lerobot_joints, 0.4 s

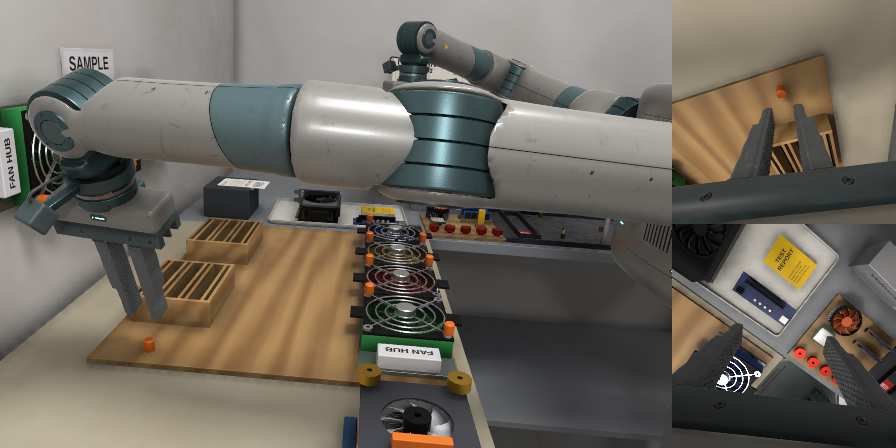R joints 124 76 -104 115 -75 103 -80, 463 -460 175, 0 0 -100, -86 -50 0, 100. L joints 96 15 -104 28 -56 88 -88, 816 192 75, -6 -34 -94, 99 -17 0, 25. Torso joints 548. Base. Camera 555 777 385, 4 -95 -30, -100 -7 6
{"right_j1.pos": 123.5, "right_j2.pos": 75.6, "right_j3.pos": -104.1, "right_j4.pos": 115.4, "right_j5.pos": -75.0, "right_j6.pos": 102.8, "right_j7.pos": -79.8, "right_grip.pos": 78, "left_j1.pos": 95.9, "left_j2.pos": 15.2, "left_j3.pos": -104.5, "left_j4.pos": 28.2, "left_j5.pos": -55.9, "left_j6.pos": 87.9, "left_j7.pos": -88.1, "left_grip.pos": 19, "t1.pos": 547.7, "forward.pos": 0.0, "left.pos": 0.0, "turn_left.pos": 0.0}

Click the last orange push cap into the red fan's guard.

{"right_j1.pos": 123.5, "right_j2.pos": 75.6, "right_j3.pos": -104.1, "right_j4.pos": 115.4, "right_j5.pos": -75.0, "right_j6.pos": 102.8, "right_j7.pos": -79.8, "right_grip.pos": 78, "left_j1.pos": 94.3, "left_j2.pos": 15.7, "left_j3.pos": -104.5, "left_j4.pos": 29.5, "left_j5.pos": -56.3, "left_j6.pos": 85.8, "left_j7.pos": -88.1, "left_grip.pos": 19, "t1.pos": 547.6, "forward.pos": 0.0, "left.pos": -0.1, "turn_left.pos": 0.0}
